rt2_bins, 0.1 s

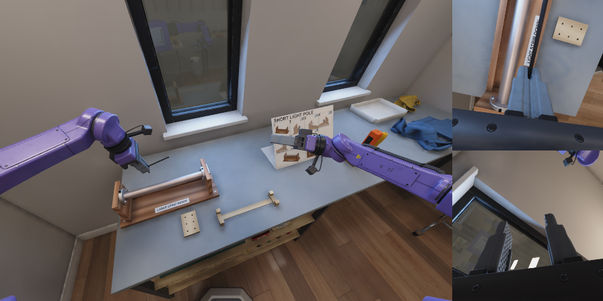R 565 -168 383, 27 96 -5, -71 24 66, 44. L 504 295 298, 10 -18 -98, -91 -40 -2, 3. Base. Head 0 45. Camera 132 0 760, 71 0 -71, 0 -100 0

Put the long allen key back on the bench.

0 120 133 137 128 128 128 127 130 110 137 121 124 130 255 128 128 128 128 128
